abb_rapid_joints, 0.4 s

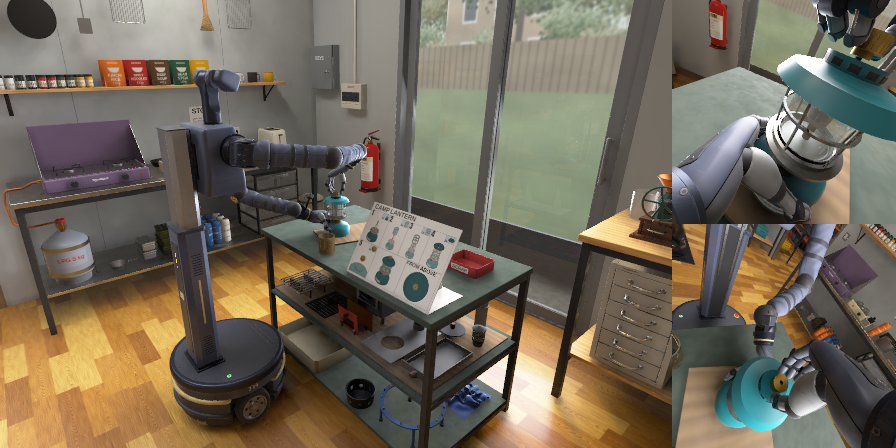R joints 83 26 -88 58 123 -90 -98, 568 -132 962, 0 1 -100, -62 78 1, 30, tips 15 24 125, 21 69 126, 4 70 125, -13 69 122, -28 72 109. L joints 29 4 -68 76 -30 -49 140, 563 -125 787, 43 -70 -57, -85 -53 0, 96, tips 16 20 119, 21 -111 121, 4 -113 123, -12 -111 120, -28 -102 103. Torso joints 720. Base. Camera -606 -1650 1503, 57 74 -35, 79 -61 -1
T_ROB_R: MoveAbsJ [83.0,26.3,-88.5,58.2,122.8,-89.9,-98.1], vmax, fine, tool0;
T_ROB_R: g_MoveTo 30.2;
T_ROB_R: Set_thumb [15.0,24.1,124.5];
T_ROB_R: Set_index [20.7,68.9,125.6];
T_ROB_R: Set_middle [3.6,69.6,125.1];
T_ROB_R: Set_ring [-12.8,69.1,122.0];
T_ROB_R: Set_little [-27.5,72.0,109.2];
T_ROB_L: MoveAbsJ [28.8,4.2,-68.5,76.1,-30.3,-49.5,140.2], vmax, fine, tool0;
T_ROB_L: g_MoveTo 96.0;
T_ROB_L: Set_thumb [16.2,19.8,118.7];
T_ROB_L: Set_index [21.5,-111.2,121.4];
T_ROB_L: Set_middle [4.0,-113.0,122.7];
T_ROB_L: Set_ring [-11.7,-110.8,119.8];
T_ROB_L: Set_little [-28.0,-102.4,103.4];
Set_torso [719.7];
Set_base [0.0,0.0,0.0];

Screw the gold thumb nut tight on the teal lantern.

T_ROB_R: MoveAbsJ [83.6,20.6,-88.9,50.7,120.6,-99.2,-110.6], vmax, fine, tool0;
T_ROB_R: g_MoveTo 21.9;
T_ROB_R: Set_thumb [15.0,24.9,123.6];
T_ROB_R: Set_index [20.7,62.4,125.7];
T_ROB_R: Set_middle [3.6,61.7,125.1];
T_ROB_R: Set_ring [-12.8,59.8,122.0];
T_ROB_R: Set_little [-27.6,64.2,109.3];
T_ROB_L: MoveAbsJ [28.8,4.1,-68.5,75.8,-30.4,-49.3,140.3], vmax, fine, tool0;
T_ROB_L: Set_thumb [11.6,14.7,120.4];
T_ROB_L: Set_index [20.4,-106.9,122.9];
T_ROB_L: Set_middle [4.6,-105.0,123.9];
T_ROB_L: Set_ring [-10.7,-105.3,121.4];
T_ROB_L: Set_little [-28.0,-102.8,103.3];
